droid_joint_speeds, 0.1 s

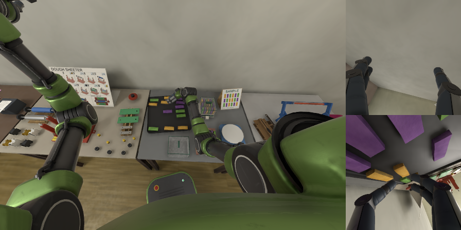R joints 4 22 78 18 -54 -134, 718 -137 54, 26 70 -67, -83 52 22, 30, tips 0 -24 146, 12 24 147, -12 23 146. L joints 11 63 114 -4 -110 -7, 714 346 728, 94 17 28, 26 16 -95, 126, tips 0 75 145, 12 -74 147, -12 -74 147. Torso joints 589. Base. Head -14 57. Camera 103 -16 781, 53 -13 -84, -24 -97 0

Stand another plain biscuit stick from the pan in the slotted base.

[0.03, 0.06, -0.15, 0.20, 0.02, -0.28, 0.76, 0.000, 0.000, 0.000, 0.000, 0.000, 0.000, 0.000, 0.000, 0.000, 0.00, 0.00, 0.00, 0.00, 0.00, 0.00, 0.00, 0.000, 0.000, 0.000, 0.000, 0.000, 0.000, 0.000, 0.000, 0.000, 0.000, 0.000, 0.000, 0.00, 0.00, 0.00]
